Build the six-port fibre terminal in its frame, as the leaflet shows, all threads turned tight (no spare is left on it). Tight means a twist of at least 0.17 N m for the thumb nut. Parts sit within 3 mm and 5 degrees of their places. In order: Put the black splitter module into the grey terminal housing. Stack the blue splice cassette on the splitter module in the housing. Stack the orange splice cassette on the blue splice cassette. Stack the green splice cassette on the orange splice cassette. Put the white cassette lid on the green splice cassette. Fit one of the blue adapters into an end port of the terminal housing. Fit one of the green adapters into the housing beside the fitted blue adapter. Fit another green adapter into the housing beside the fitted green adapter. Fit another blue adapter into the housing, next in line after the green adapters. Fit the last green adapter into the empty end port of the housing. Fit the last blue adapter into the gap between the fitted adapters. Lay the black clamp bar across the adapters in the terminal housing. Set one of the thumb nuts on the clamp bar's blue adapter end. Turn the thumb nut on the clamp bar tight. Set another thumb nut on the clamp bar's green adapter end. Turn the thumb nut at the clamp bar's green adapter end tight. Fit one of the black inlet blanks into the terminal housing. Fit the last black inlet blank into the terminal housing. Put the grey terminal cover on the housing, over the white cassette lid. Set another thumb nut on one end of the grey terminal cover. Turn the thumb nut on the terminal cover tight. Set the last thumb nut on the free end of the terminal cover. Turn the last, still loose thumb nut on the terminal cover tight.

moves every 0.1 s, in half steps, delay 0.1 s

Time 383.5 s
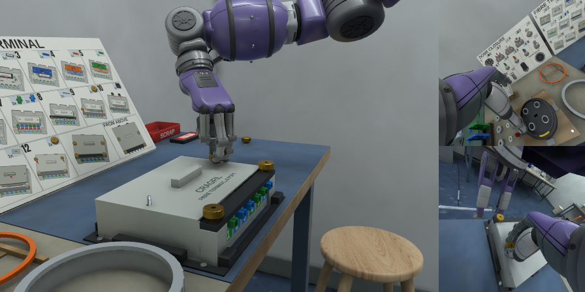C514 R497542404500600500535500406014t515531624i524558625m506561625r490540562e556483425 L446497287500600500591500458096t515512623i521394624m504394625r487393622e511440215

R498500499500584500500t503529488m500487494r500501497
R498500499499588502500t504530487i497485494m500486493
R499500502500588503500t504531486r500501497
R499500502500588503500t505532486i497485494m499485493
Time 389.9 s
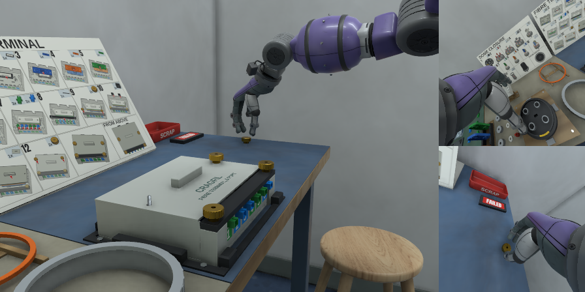C514 R515551491501600500443500582030t514524624i524569625m507569625r490540566e591490430 L446497287500600500591500458096t515512623i521394624m504394625r487393622e511440215

R500510500
R499512502
R500514500
R500512500
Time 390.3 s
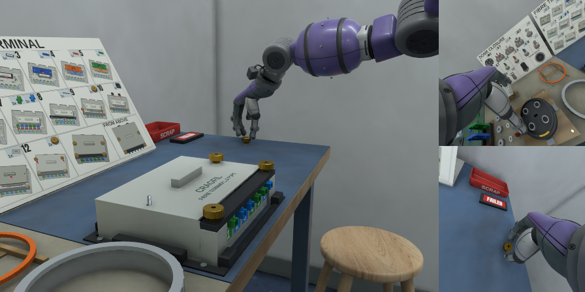C514 R515553491501600500443500582030t514524624i524569625m507569625r490540566e591490430 L446497287500600500591500458096t515512623i521394624m504394625r487393622e511440215

R500512500
R500512500
R500512500
R500508500
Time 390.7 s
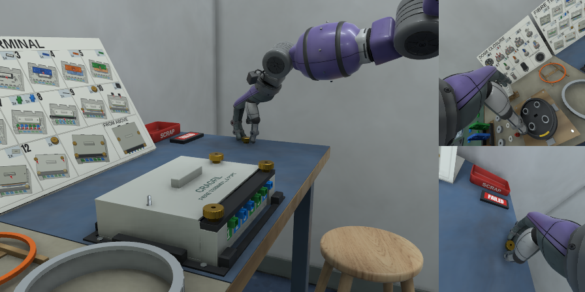C514 R515556491500600500443500582030t514524624i524569625m507569625r490540566e590491429 L446497287500600500591500458096t515512623i521394624m504394625r487393622e511440215

R500504500
R500502500
hold
Rt501500500
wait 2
Rt501505500i500495500m500495500
hold
Rt500505500i500494500m500495500
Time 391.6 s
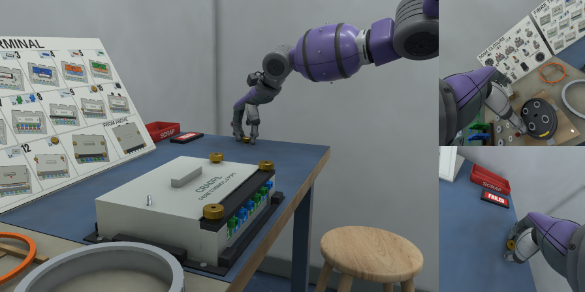C514 R515557491500600500443500582028t515525624i524568626m507568625r490540566e589491429 L446497287500600500591500458096t515512623i521394624m504394625r487393622e511440215

Rt500504500i500494500m500495500
Rt500504500i500494500m500495500
Rt500499500i500493500m500499500
Rt500501499i500496499m500498499
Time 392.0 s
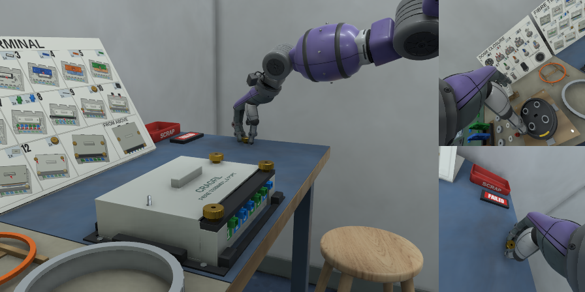C514 R515557491500600500443500582018t515530625i524563626m507563626r490540566e589491429 L446497287500600500591500458096t515512623i521394624m504394625r487393622e511440215

Rt500507498i499496498m499496498r500500499
Rt501512497i499496498m499495498r500500497
Rt501514496i499494498m499494498
R500494500m500494498r500500497
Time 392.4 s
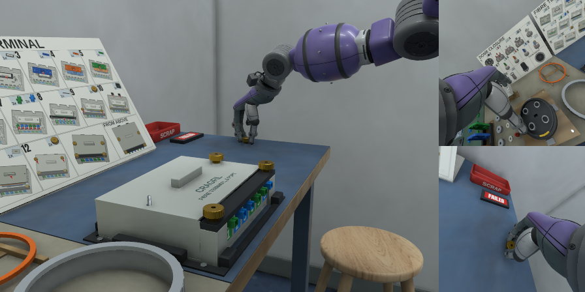C514 R515557491500600500443500582016t515530624i524561626m506562625r490540565e589491429 L446497287500600500591500458096t515512623i521394624m504394625r487393622e511440215

R500478500t501512497r500500497
R498460493500496500500t501510498i499495499
R494450479500486500500t501508498i499496499m500494498r500501497e530478517
R488456461499474502500m500495498
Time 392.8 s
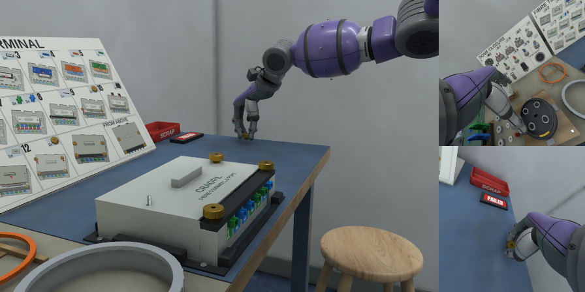C514 R515553490500600500442500582015t515531624i524560626m506562626r490540561e591490430 L446497287500600500591500458096t515512623i521394624m504394625r487393622e511440215

R484462450499464502500t501509498r500501497
R483476442500460500500t501511497i499495498m499494497
R481480438500458500500t501512497r500501498
R481486438498460499500
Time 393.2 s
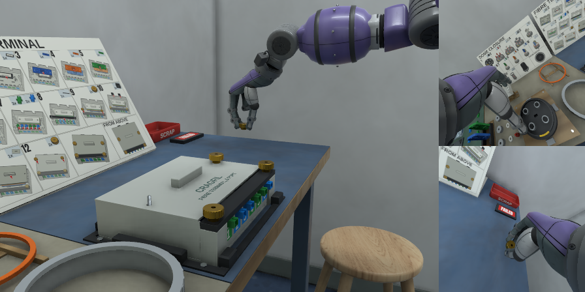C514 R512545481500600501426500567015t515530624i524560626m506562625r490542557e598486433 L446497287500600500591500458096t515512623i521394624m504394625r487393622e512440215

R480486437497460500500t501513497m500494498r500501499
R481490438499460502500
R482492436500458500500
R482492436498458499500
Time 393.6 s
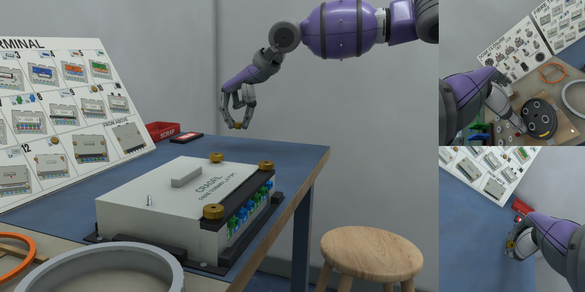C514 R509542468500600500410500543015t515531625i524560625m506562626r490543556e601484434 L446497287500600500591500458096t515512623i521394624m504394625r487393622e512440215

R480490437498458499500t501510497
R480490437499460502500t501511496
R480490437499460502500t501510497
R481490438499460502500t501509498i499496499m500495498
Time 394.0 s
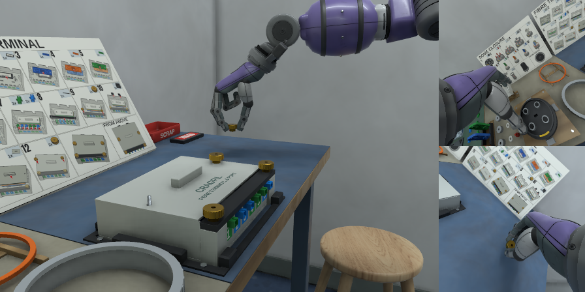C514 R505541455500600501401500516015t515531624i524560625m506562626r490543556e600483435 L446497287500600500591500458096t515512623i521394624m504394625r487393622e511440215

R481490435498460499500t501510498i498495499m500494498
R481490438498460499500t501509498i499496499m500495498
R481492438498460499500
R481492438500460500500
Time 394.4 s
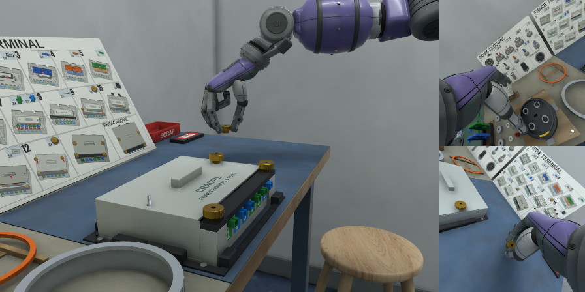C514 R501539442500600500401500487016t515531625i524560626m506562626r490543556e597483435 L446497287500600500591500458096t515512623i521394624m504394625r487393622e511440215

R481492435500460500500
R480490437499460502500
R480490437497460500500
R481492438498460499500
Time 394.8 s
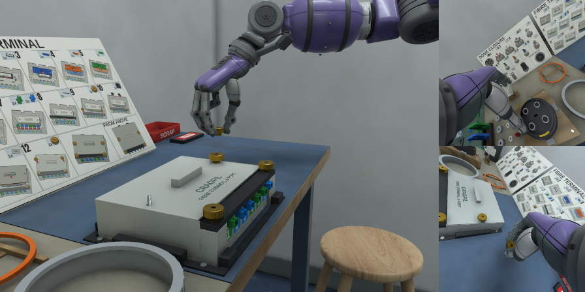C514 R497537429500600500409500459015t515531625i524560626m507562626r490543556e591485434 L446497287500600500591500458096t515512623i521394624m504394625r487393622e511440215

R481492438500460500500
R482490436500460500500
R482490436500460500500
R481490438498460499500
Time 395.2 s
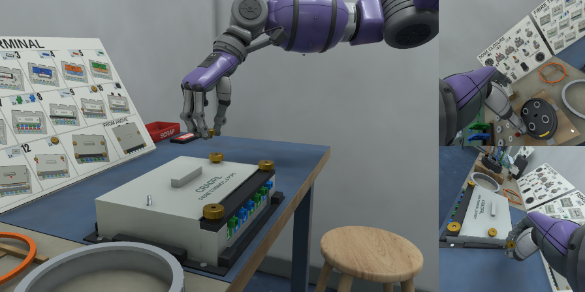C514 R493535416500600500424500435015t515531625i524560626m507562626r490543556e583486432 L446497287500600500591500458096t515512623i521394624m504394625r487393622e511440215

R481492438498460499500
R480490437500460500500
R481490438500460500500
R481490438500460500500
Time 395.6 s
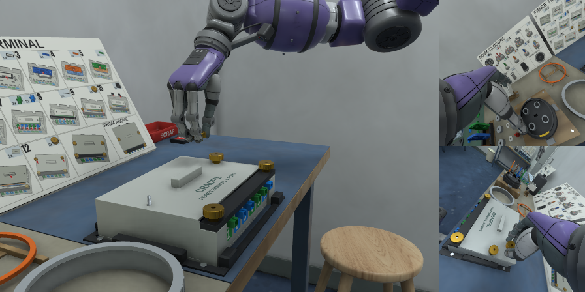C514 R490533403500600500445500416015t515531625i524560626m507562626r490543556e573488429 L446497287500600500591500458096t515512623i521394624m504394625r487393622e511440215

R480492437500460500500
R480492437498460499500
R482490436498460499500
R482490436500460500500
